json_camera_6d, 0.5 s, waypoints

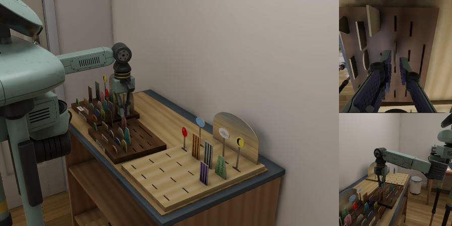R -186 -7 1594, -1 91 42, 86 -21 47, 14. Base. Camera 784, 1 -91 -42
{"arm": {"position": [-0.186, -0.007, 1.594], "rotation": [-0.513, -0.363, 0.778, 0.858, -0.210, 0.468], "gripper": 0.014}, "base": [0.000, 0.000, 0.000]}

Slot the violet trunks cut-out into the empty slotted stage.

{"arm": {"position": [-0.059, 0.037, 1.444], "rotation": [-0.529, -0.356, 0.770, 0.849, -0.217, 0.482], "gripper": 0.014}, "base": [0.000, 0.000, 0.000]}
